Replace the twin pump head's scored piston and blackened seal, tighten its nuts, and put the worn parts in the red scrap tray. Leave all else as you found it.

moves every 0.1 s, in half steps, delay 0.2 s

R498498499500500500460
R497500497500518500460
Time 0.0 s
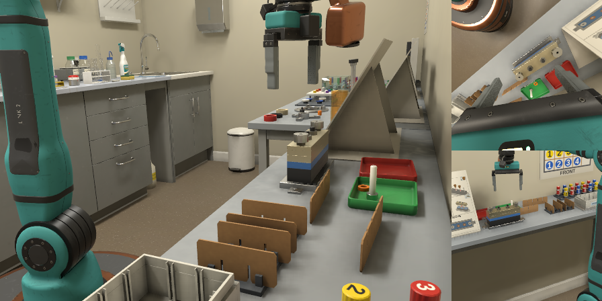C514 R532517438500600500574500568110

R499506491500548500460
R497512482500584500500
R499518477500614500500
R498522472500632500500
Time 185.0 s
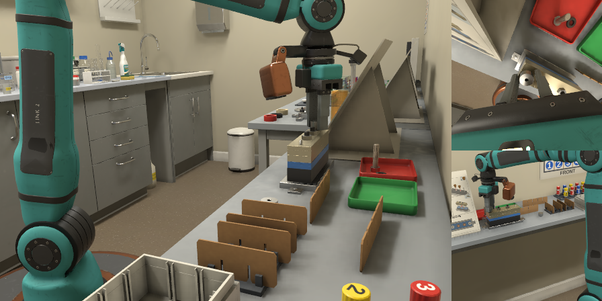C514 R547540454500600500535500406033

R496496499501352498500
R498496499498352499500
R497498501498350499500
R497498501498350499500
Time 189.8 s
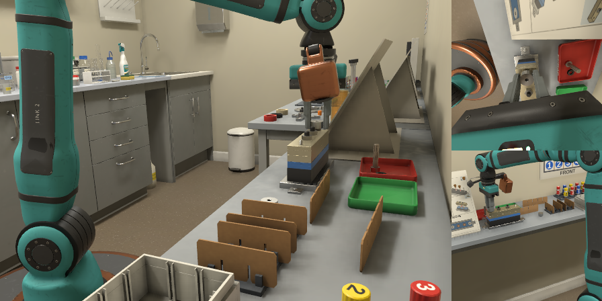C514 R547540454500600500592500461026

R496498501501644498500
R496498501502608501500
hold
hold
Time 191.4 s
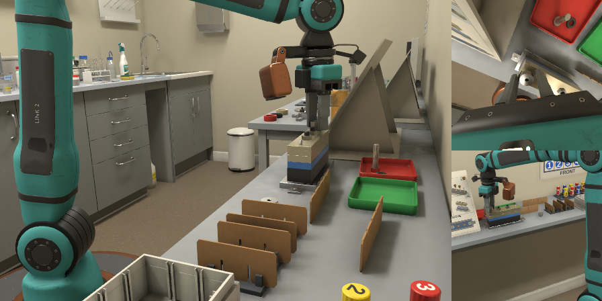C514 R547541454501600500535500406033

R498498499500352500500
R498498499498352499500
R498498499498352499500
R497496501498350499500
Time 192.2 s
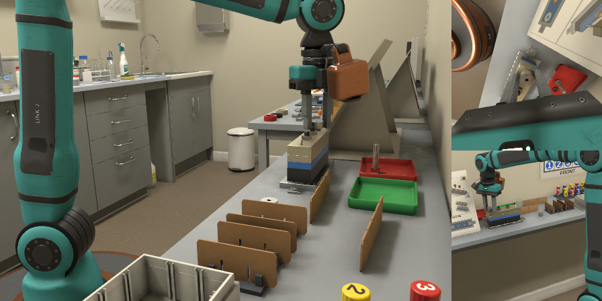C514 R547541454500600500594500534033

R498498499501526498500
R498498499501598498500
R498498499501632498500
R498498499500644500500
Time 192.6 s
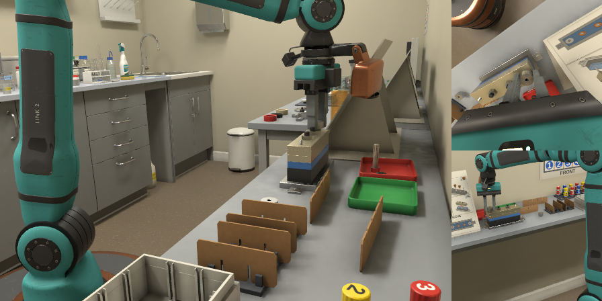C514 R547540454500600500569500572026

R498498499500648500500
R498498499500648500500
R498498499500650500500
R498498499500648500500
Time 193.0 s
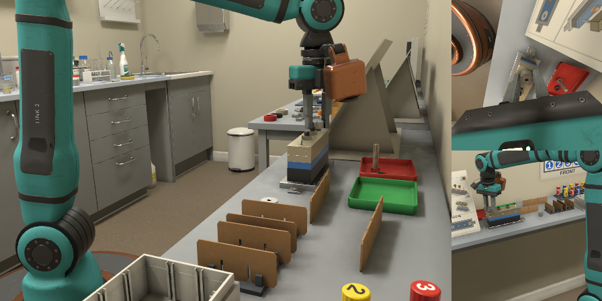C514 R547541454500600500600500509026

R497498501500650500500
R497498501500648500500
R497498501501642498500
R497498501501604498500
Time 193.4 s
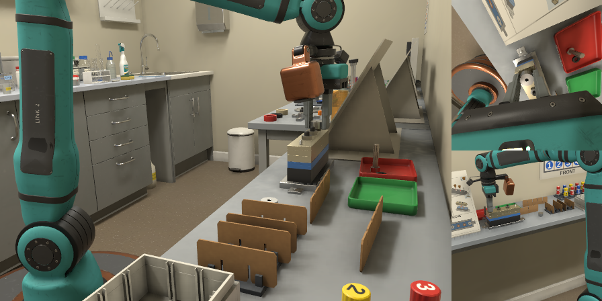C514 R547541454500600500576500435026

R496498499501562498500
hold
hold
hold
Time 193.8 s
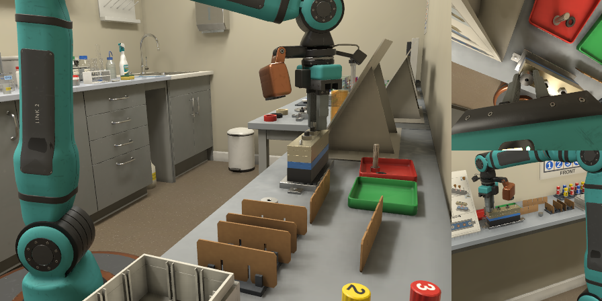C514 R547541454500600500524500403026

hold
R497498501500456500510
R497498501500412500507
R497496501500374500500
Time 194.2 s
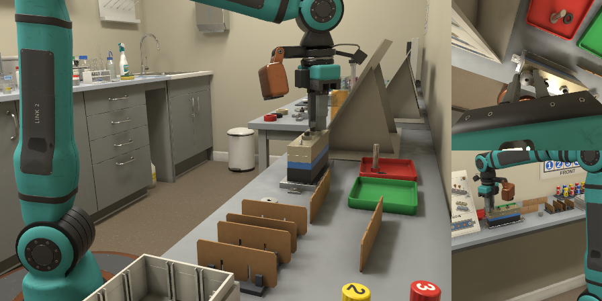C514 R547541454501600500520500402026

R498496499500358500500
R498496499500352500500
R498498499498352499500
R497498501498350499500
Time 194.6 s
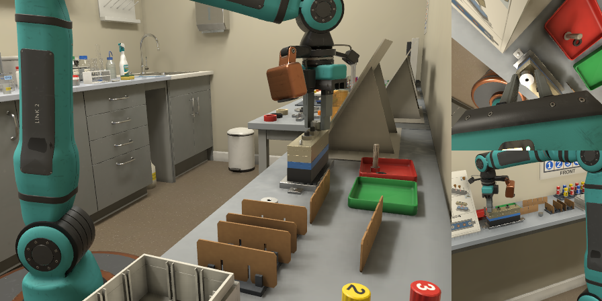C514 R547541454500600500566500425033

R497498501498352499500
R497496501500350500500
R498496499500352500500
R496496499500352500500
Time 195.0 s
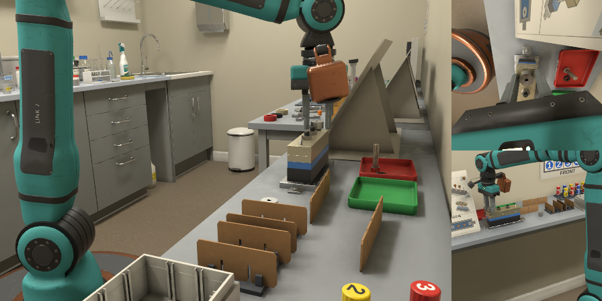C514 R547541454500600500600500495033

R496498499501366498484
R496498501501434498500
R497498501501516498500
R497498501500586500500
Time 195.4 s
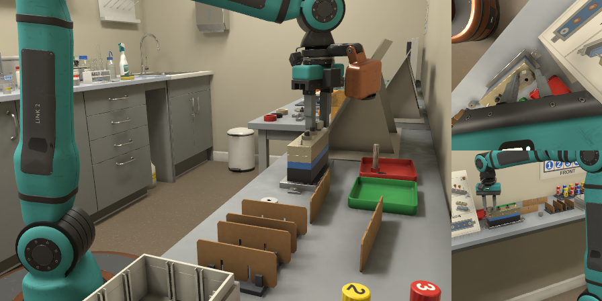C514 R547541454500600500574500567032

R497498501500620500500
R497498501500632500500
R497498501500636500500
R497498501500636500500
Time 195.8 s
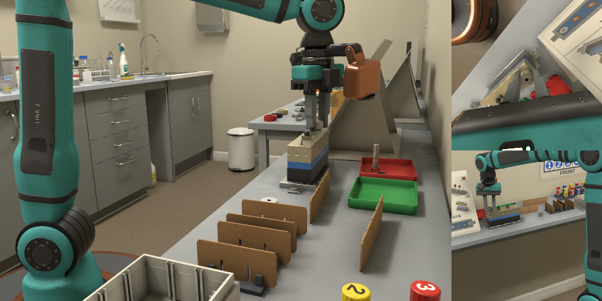C514 R547541454500600500586500550026

R498498499500630500500
R498498499500596500500
R498498499500558500500
hold
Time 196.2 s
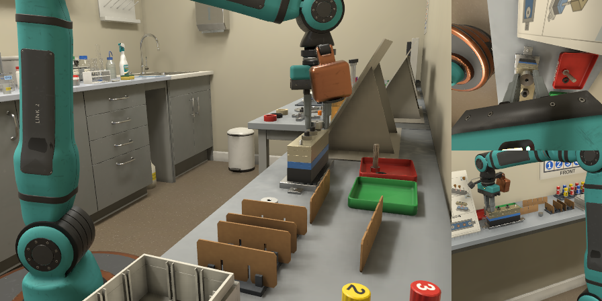C514 R547541455500600500598500482026

hold
hold
hold
R498498499501538498500
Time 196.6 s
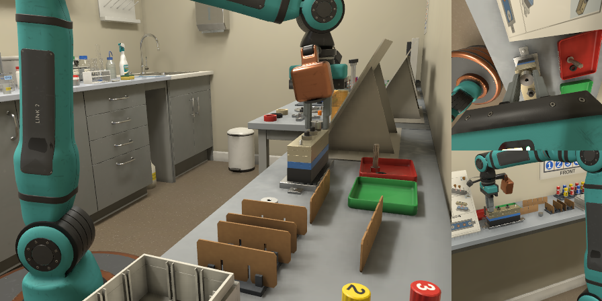C514 R547541454500600500591500459026

R498498499501566498500
R498498499500568500500
hold
R497496501500520500500
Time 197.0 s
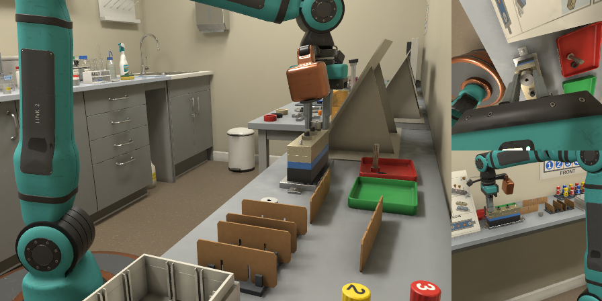C514 R547541454500600500585500448026

hold
hold
hold
R498496499500502500510
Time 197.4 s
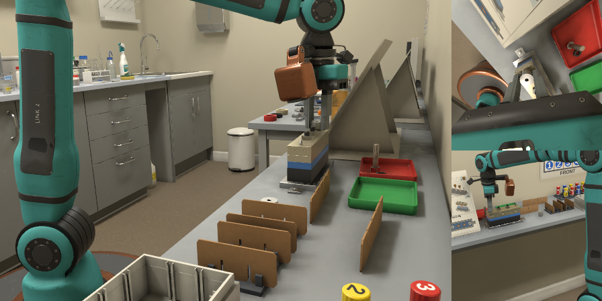C514 R547541454500600500574500433025

hold
hold
hold
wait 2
R497494501
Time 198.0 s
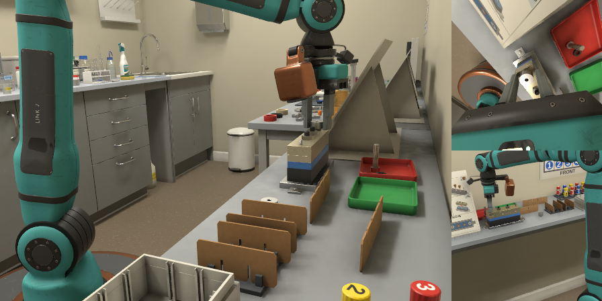C514 R547541454500600500574500432035

R497474501
R496448499500498500500
R491422489501488498500
R481412473501474498503
R465432443500444500500
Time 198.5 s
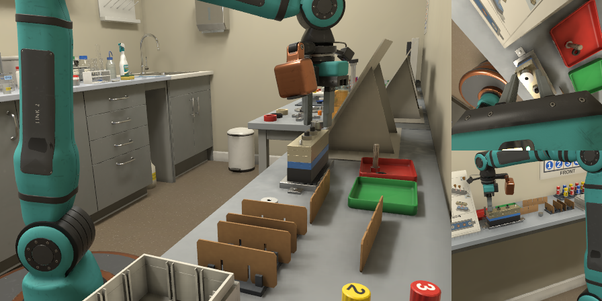C514 R547538454500600500573500432035

R449464415500416500500
R439498393500394500500
R434518383498384499500
R431528380498380499500
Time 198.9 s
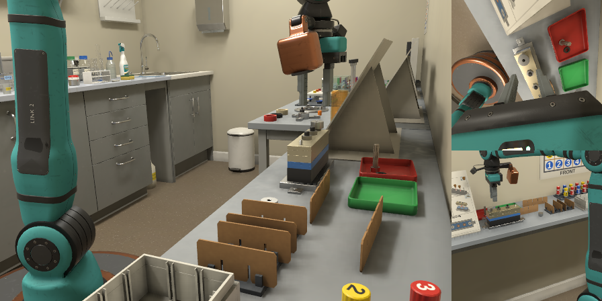C514 R544527448500600500587500451038

R431532380498378499500
R429532379498378499500
R431532380498378499500
R429532379498378499500
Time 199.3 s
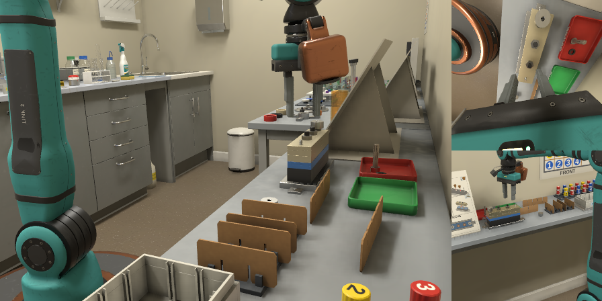C514 R534531430500600501599500511038

R431532380498378499500
R432536382498382499500
R436540388498388499500
R450554413498414499500
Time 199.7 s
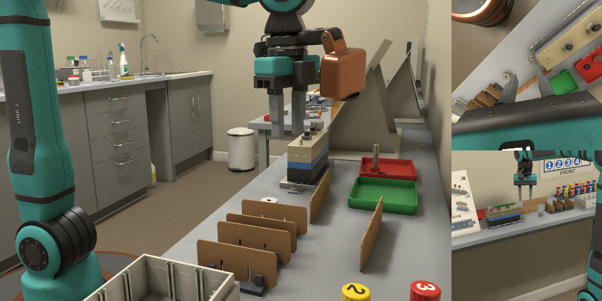C514 R524536411500600500573499569038

R466568441498440499500
R482576471
R491572489
R495550496
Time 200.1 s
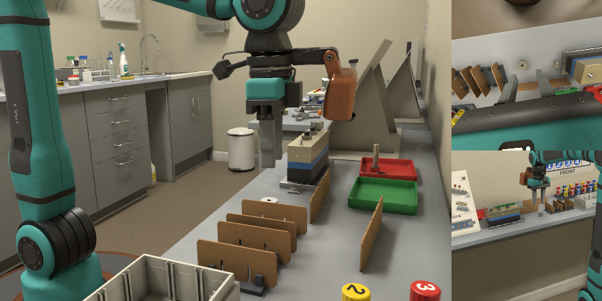C514 R516544396501600500530500595038

R498526499500498500500
hold
R497500501
hold
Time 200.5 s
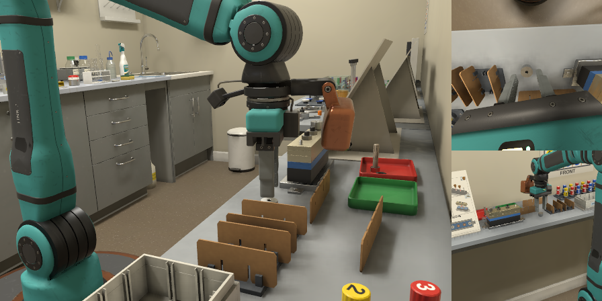C514 R516553394500600500524500597038

hold
R497512501
R497526501
R497536501
R498534499
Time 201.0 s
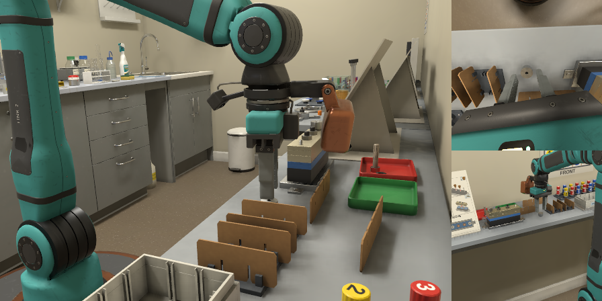C514 R515554394500600500524500597038

R497524501
hold
hold
hold
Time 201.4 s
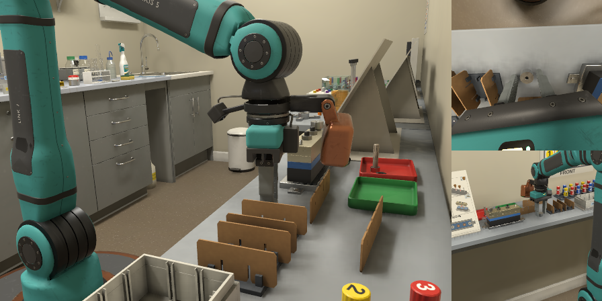C514 R515559394500600500524500597038

hold
R500498500500500500482
hold
hold
hold
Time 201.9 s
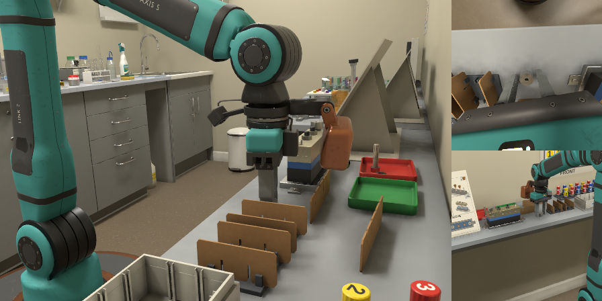C514 R515560394500600500524500597032

R497492501
R497470501500500500494
R497442501
R502410507500490500500
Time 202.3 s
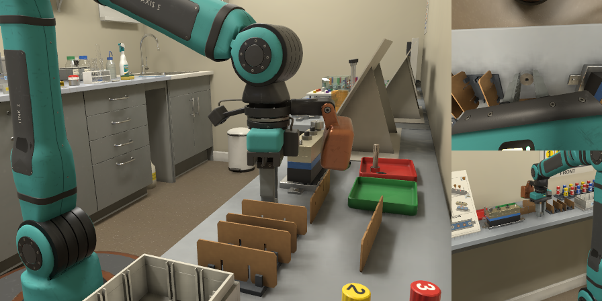C514 R515560394500600500524500597025

R508394515500472500500
R520402531500434500500
R531422549500398500500
R539442562500370500500
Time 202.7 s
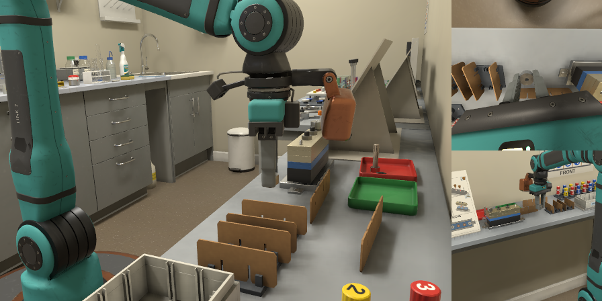C514 R516548395500600500516500599025

R543454570500358500500
R544458573500352500500
R544458574502352501500
R544460573502350501500
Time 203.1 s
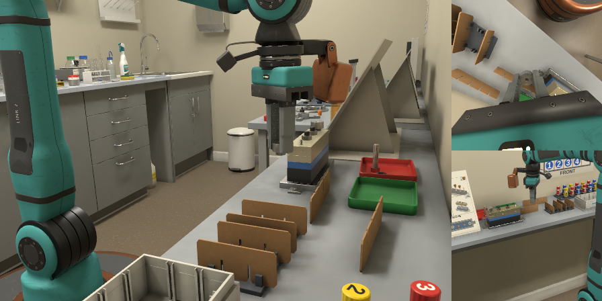C514 R522538405500600499452501588025

R543460572502352501500
R541468569500354500500
R540478567500364500500
R529508549500400500500
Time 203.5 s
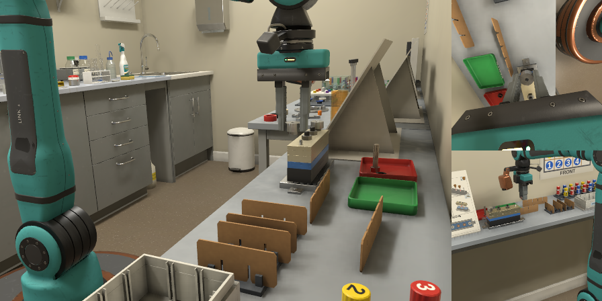C514 R529533416500600500404500528025

R516534528502440501500
R505538512
hold
hold
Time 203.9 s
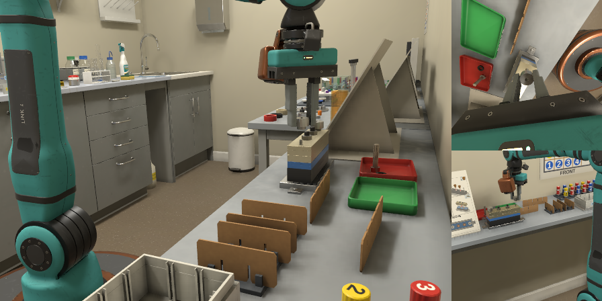C514 R533534423500600500403500476025

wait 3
R498500499
R498504499
R497508501
R497510501
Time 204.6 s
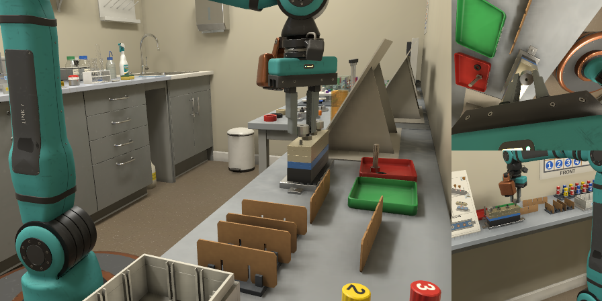C514 R533536423500600500404500474025

R496510501
R496510499
hold
R498504499
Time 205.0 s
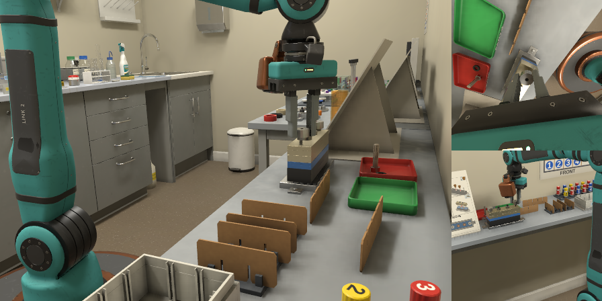C514 R533538423500600500404500474025

hold
hold
R500498500499546497500
R500498500499592497500
R500498500499634497500
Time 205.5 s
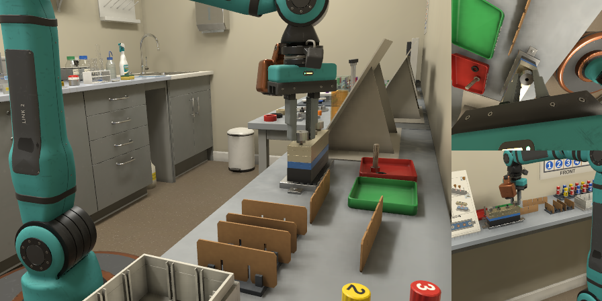C514 R533539423500600500404500474025

R500498500499650497500
R500498500499656497500
R500498500498656499500
R500498500498658499500
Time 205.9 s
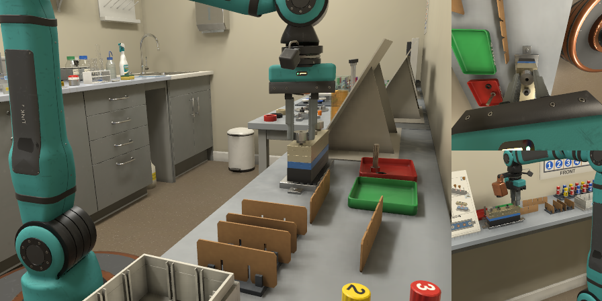C514 R533539423500600500404500528025

R500498500498658499500
R500498500499658497500
R500498500499658497500
R500498500499658497500
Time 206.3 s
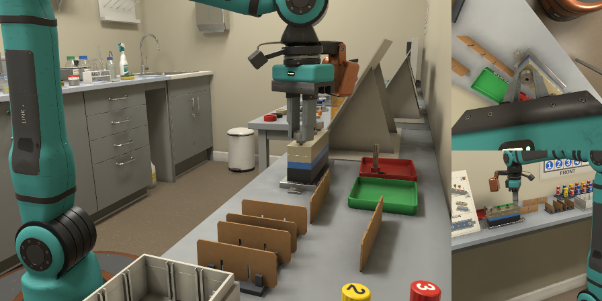C514 R533539423499600500456500590025

R500498500498658499500
R500498500498658499500
R501498498498658499500
R501498498498658499500
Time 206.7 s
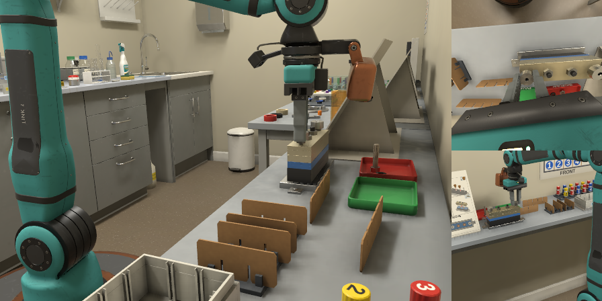C514 R533539424500600500537500593025

R501498498498658499500
R501498498500658500500
R501498498500658500500
R501498498500658500500
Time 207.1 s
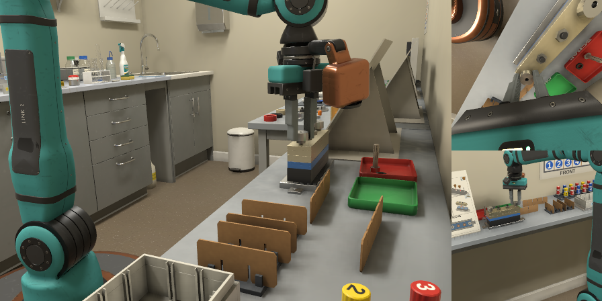C514 R533539424500600500594500535025

R501498498500658500500
R498498499500658500500
R498498499500658500500
R498498499500658500500
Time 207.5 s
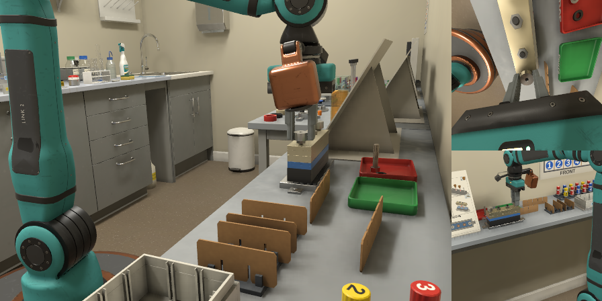C514 R533539424500600500589500454025

R498498499500650500500
R498498499500612500500
hold
hold
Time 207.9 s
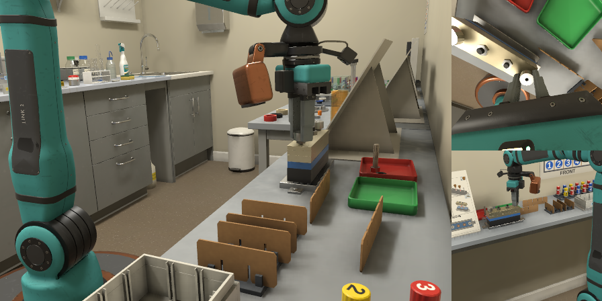C514 R533539423500600500526500404025

R498498499500510500500
hold
hold
hold
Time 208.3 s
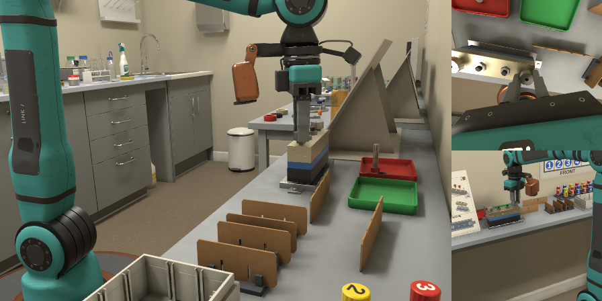C514 R533539423500600500498500400025

R498498499500454500510
R498498499500408500507
R498498499500366500500
R497498501500350500500
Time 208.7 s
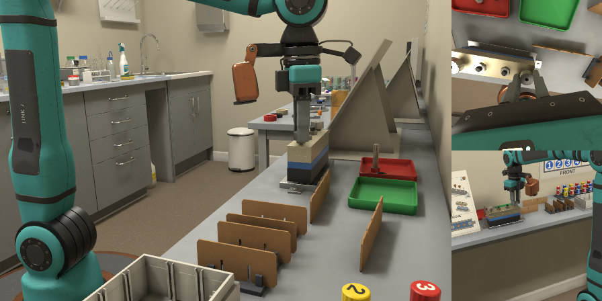C514 R533539423500600500501500400035

R497498501500346500500
R497498501500344500500
R498498499500344500500
R498496499500344500500
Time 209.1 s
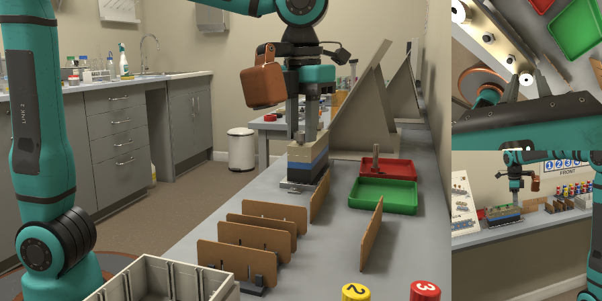C514 R533540423500600500567500426032

R496496499498344499500
R496496501499344497500
R496498501501344498500
R497498501500344500500
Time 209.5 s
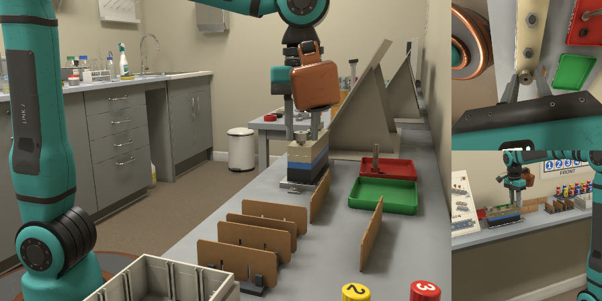C514 R533540423500600500600500500032

R498498499500344500500
R498498499500342500500
R498496499500342500500
R497496501500344500500
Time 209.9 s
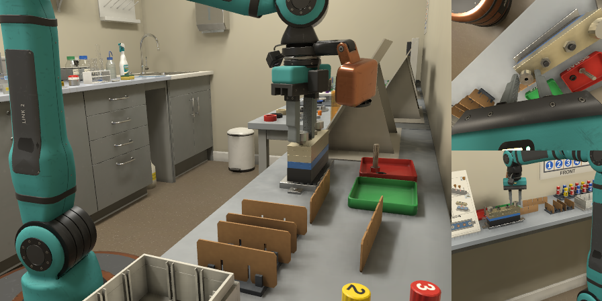C514 R533540423500600500567500574032

R497498501500344500500
R496498501500344500500
R496498499500344500500
R498496499502344501500
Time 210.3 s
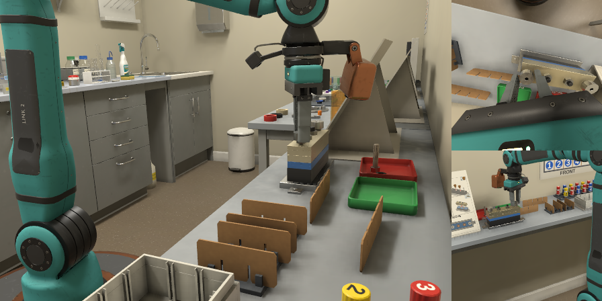C514 R533539423500600499490501600032

R498496499502344501500
R498498499502344501500
R498498499500342500500
R497498501500358500488
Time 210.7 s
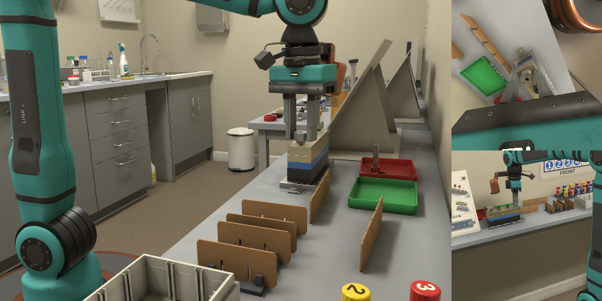C514 R533539423500600500420500560032

R497498501500436500500
R498498499500526500500
R498498499500602500500
R498498499500640500494
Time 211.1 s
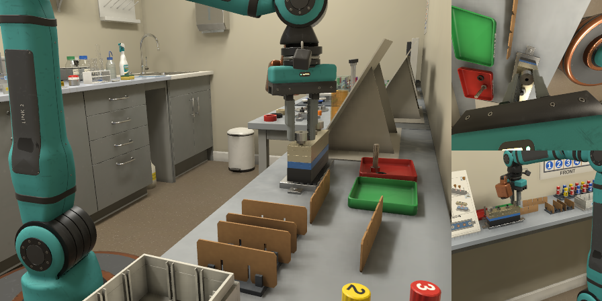C514 R533540423500600500401500490026

R498498499500654500500
R498498499500656500500
R500498500501656498500
R500498500501656498500
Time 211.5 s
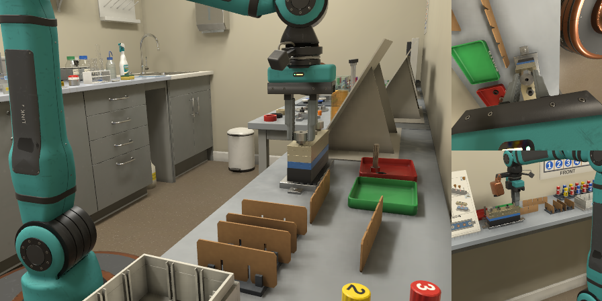C514 R533540423500600500412500548025

R500498500501656498500
R500498500500658500500
R500498500500658500500
R500498500498658499500
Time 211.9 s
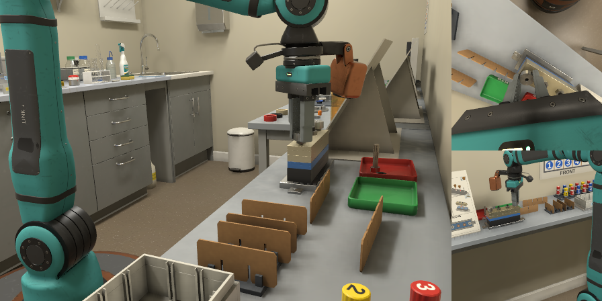C514 R533540423500600500476500597025

R500498500498658499500
R498498499498656499500
R498498499498656499500
R498498499498656499500
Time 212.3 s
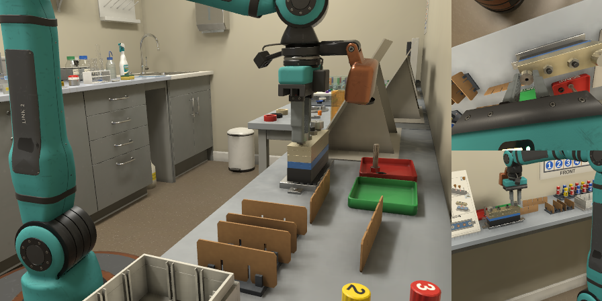C514 R533540424500600500556500583025

R498498499498658499500
R498498499500658500500
R498498499500658500500
R498498499500656500500
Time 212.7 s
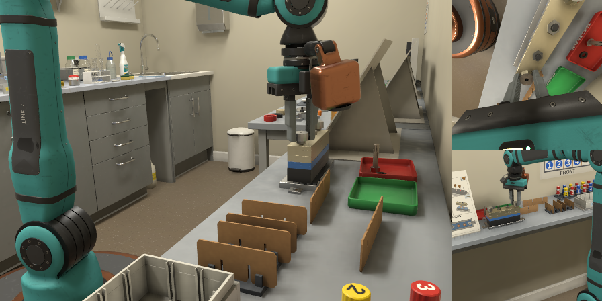C514 R533540424500600500599500515025

R498498499500656500500
R498498499500656500500
R498498499500656500500
R498498499500650500500
